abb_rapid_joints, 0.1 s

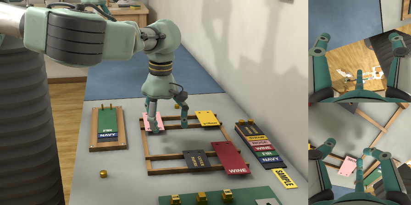R joints 83 55 -95 100 -123 96 28, 483 -325 881, -2 1 -100, -98 21 3, 56, tips 0 -70 147, 17 9 147, -16 9 147. L joints 106 43 -93 122 -112 110 -46, 403 175 1051, 0 0 -100, 0 -100 0, 142, tips 0 82 147, 71 -41 147, -71 -41 147. Torso joints 380. Base. Camera 228 -1071 1295, 28 87 -40, 95 -31 -1
T_ROB_R: MoveAbsJ [82.9,55.3,-95.4,99.6,-123.5,95.7,28.1], vmax, fine, tool0;
T_ROB_R: g_MoveTo 56.0;
T_ROB_R: Set_thumb [0.0,-69.9,146.8];
T_ROB_R: Set_index [16.9,9.0,146.7];
T_ROB_R: Set_middle [-16.4,9.4,146.7];
T_ROB_L: MoveAbsJ [105.7,42.9,-93.1,122.4,-111.9,109.9,-46.2], vmax, fine, tool0;
T_ROB_L: g_MoveTo 142.1;
T_ROB_L: Set_thumb [0.0,82.0,146.6];
T_ROB_L: Set_index [71.1,-41.1,146.5];
T_ROB_L: Set_middle [-71.1,-41.0,146.5];
Set_torso [380.4];
Set_base [0.0,0.0,0.0];

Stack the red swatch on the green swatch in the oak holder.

T_ROB_R: MoveAbsJ [84.0,54.2,-96.1,86.7,-121.2,94.7,16.1], vmax, fine, tool0;
T_ROB_R: g_MoveTo 56.4;
T_ROB_R: Set_thumb [0.0,-70.7,146.9];
T_ROB_R: Set_index [16.8,9.0,146.8];
T_ROB_R: Set_middle [-16.6,9.4,146.6];
Set_base [0.1,-0.1,0.0];
